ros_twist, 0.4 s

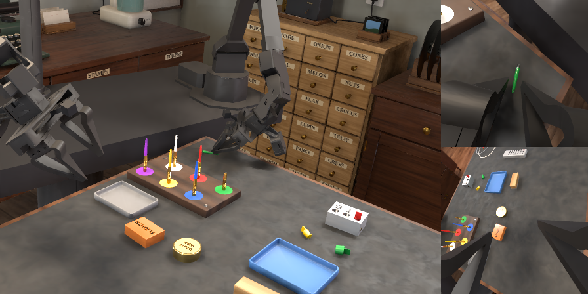R 514 -234 201, 42 49 -77, 62 -77 -15, 66. L 293 242 17, -48 -41 -77, -65 76 1, 19. Camera 1185 -601 597, -65 63 -42, 65 75 10

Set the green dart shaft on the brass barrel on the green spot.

right_twist: {linear: {x: 0.000, y: 0.000, z: 0.000}, angular: {x: 0.00, y: 0.00, z: 0.00}}
right_gripper: {position: 0.066}
left_twist: {linear: {x: -0.009, y: -0.004, z: -0.016}, angular: {x: 0.00, y: 0.00, z: 0.00}}
left_gripper: {position: 0.019}
